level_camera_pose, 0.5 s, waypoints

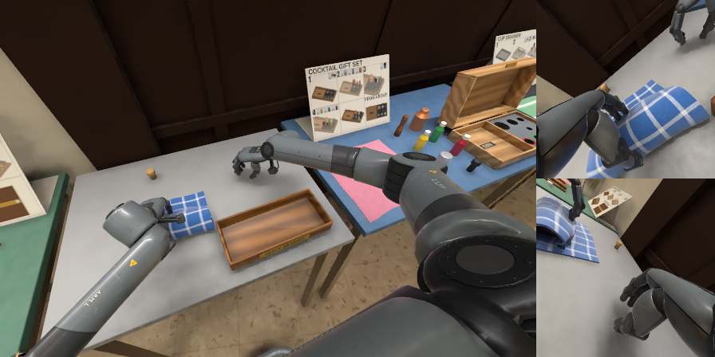R -82 608 578, -19 98 7, -92 -20 34, 31, tips 17 23 124, 26 70 124, 6 70 124, -15 70 121. L -297 588 355, -1 100 4, 34 4 -94, 71, tips 17 -3 123, 28 -91 124, 6 -91 124, -17 -91 121. Base. Camera 646, 0 74 67, 100 0 0
R480652395481598507408480534031t500500500i500500500m500500500r500500500 L426647339499600504534504406071t500500500i500500500m500500500r500500500 B500500500

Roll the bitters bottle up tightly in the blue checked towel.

Rt500499500i500501500 L426651339499600504534504406072i500501500
